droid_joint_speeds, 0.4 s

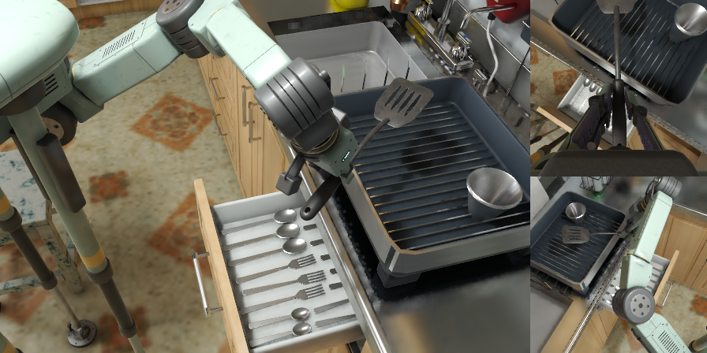R joints 54 124 87 72 88 113 71, 289 -578 363, 48 -13 -87, -22 -98 2, 20. Torso joints 577. Camera -219 -718 931, 58 31 -75, 48 -88 2

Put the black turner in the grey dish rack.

[0.28, -0.09, 0.35, -0.87, 0.33, -0.11, 0.46, 1.00, 0.000]
